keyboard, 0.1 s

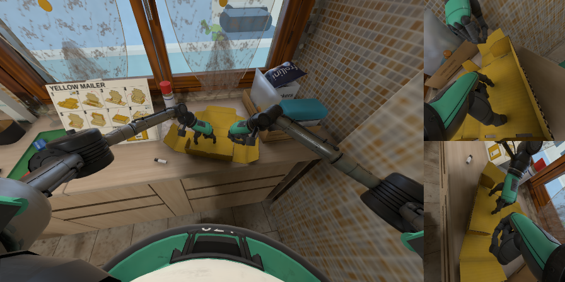R 117 493 395, 15 99 5, -83 10 55, 0, tips 17 41 105, 19 52 108, 7 43 68, -10 40 61, -21 40 54. L -32 561 455, 1 100 1, -100 1 -6, 51, tips 15 -1 124, 15 -91 126, 6 -43 73, -10 -41 65, -21 -40 59. Base. Head 3 50. Camera 578, 0 77 64, 100 0 0

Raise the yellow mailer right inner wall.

R> index 0 1 2 middle 0 0 -1 L> x2
